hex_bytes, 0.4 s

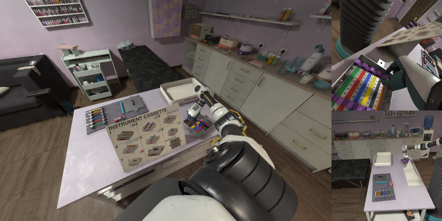R 201 644 525, 0 100 0, -79 0 -61, 1, tips 16 35 124, 16 57 126, 7 45 62, -10 43 56, -22 42 50. Base. Head -40 45. Camera 712, 0 71 70, 100 0 0

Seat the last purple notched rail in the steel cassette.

7E17F680D7B27A47E2FED800800800800800800800800800800800800800800800800800800800800
